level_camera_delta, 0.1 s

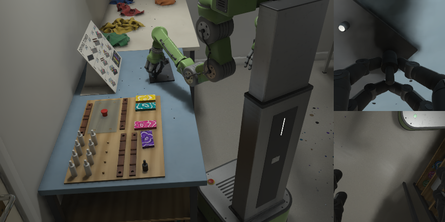R 496 865 1646, 0 100 0, -88 0 -47, 126, tips 18 -74 147, 18 74 147, -18 74 147, -18 -74 147. L -116 842 1546, -21 96 18, -72 -3 -69, 16, tips 18 16 146, 18 -16 146, -18 -7 143, -18 5 143. Base. Camera 887, -3 58 81, 100 5 0

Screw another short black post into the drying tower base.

R500500500500500500500 L500506500500500500485t500489496i500516494m500505498r500495498 B500500500
